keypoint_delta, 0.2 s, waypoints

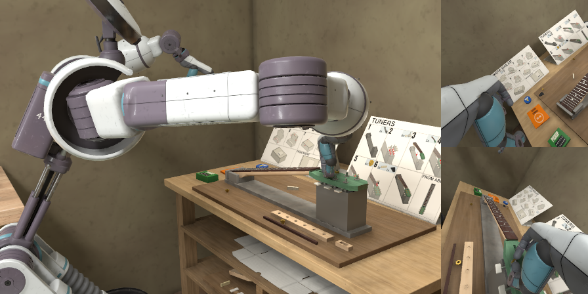R 302 398 1293, 0 100 6, 10 -6 99, 0, tips 25 44 133, 27 72 135, 9 54 90. L -82 215 1881, 1 100 0, -94 0 -35, 42, tips 22 -16 147, 21 -101 148, 9 -55 93. Base. Camera 566, -1 23 97, 100 4 0

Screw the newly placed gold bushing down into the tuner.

R499500499498500501507500499t500504499i501496499m500500496 L500500500t499499500i500500500m500500499 B500500500
